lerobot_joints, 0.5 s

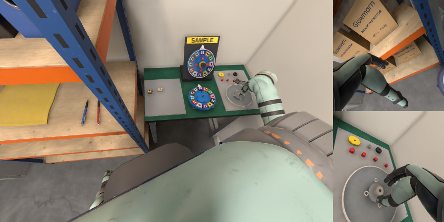R joints -16 36 32 110 44 -94 76, 276 -607 362, 0 0 -100, 43 -90 0, 34, tips 13 16 105, 20 62 105, 6 63 105. L joints -29 16 -20 89 -19 -20 45, 177 243 81, 0 0 -100, -100 0 0, 81, tips 13 10 103, 18 -89 104, 3 -90 105. Torso joints 270. Base. Camera 100 -30 903, 39 -22 -89, -42 -91 4
{"right_j1.pos": -16.2, "right_j2.pos": 35.6, "right_j3.pos": 31.6, "right_j4.pos": 110.4, "right_j5.pos": 44.3, "right_j6.pos": -94.5, "right_j7.pos": 75.9, "right_grip.pos": 42, "right_thumb_x.pos": 12.8, "right_thumb_y.pos": 16.0, "right_thumb_z.pos": 104.6, "right_index_x.pos": 20.0, "right_index_y.pos": 62.4, "right_index_z.pos": 105.4, "right_middle_x.pos": 5.5, "right_middle_y.pos": 62.7, "right_middle_z.pos": 105.1, "left_j1.pos": -29.1, "left_j2.pos": 15.7, "left_j3.pos": -20.2, "left_j4.pos": 88.6, "left_j5.pos": -19.4, "left_j6.pos": -20.1, "left_j7.pos": 44.9, "left_grip.pos": 100, "left_thumb_x.pos": 12.7, "left_thumb_y.pos": 10.4, "left_thumb_z.pos": 103.3, "left_index_x.pos": 17.8, "left_index_y.pos": -89.0, "left_index_z.pos": 104.3, "left_middle_x.pos": 3.4, "left_middle_y.pos": -89.5, "left_middle_z.pos": 105.2, "t1.pos": 269.9, "forward.pos": 0.0, "left.pos": 0.0, "turn_left.pos": 0.0}

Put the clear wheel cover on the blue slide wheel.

{"right_j1.pos": -15.9, "right_j2.pos": 34.9, "right_j3.pos": 30.3, "right_j4.pos": 108.9, "right_j5.pos": 42.2, "right_j6.pos": -92.1, "right_j7.pos": 75.3, "right_grip.pos": 42, "right_thumb_x.pos": 12.9, "right_thumb_y.pos": 15.7, "right_thumb_z.pos": 104.6, "right_index_x.pos": 20.2, "right_index_y.pos": 62.1, "right_index_z.pos": 105.6, "right_middle_x.pos": 5.6, "right_middle_y.pos": 62.9, "right_middle_z.pos": 105.1, "left_j1.pos": -29.1, "left_j2.pos": 15.7, "left_j3.pos": -20.2, "left_j4.pos": 88.6, "left_j5.pos": -19.4, "left_j6.pos": -20.1, "left_j7.pos": 44.9, "left_grip.pos": 100, "left_thumb_x.pos": 12.8, "left_thumb_y.pos": 10.3, "left_thumb_z.pos": 103.3, "left_index_x.pos": 17.8, "left_index_y.pos": -89.0, "left_index_z.pos": 104.3, "left_middle_x.pos": 3.4, "left_middle_y.pos": -89.5, "left_middle_z.pos": 105.3, "t1.pos": 269.9, "forward.pos": 0.0, "left.pos": 0.0, "turn_left.pos": 0.0}
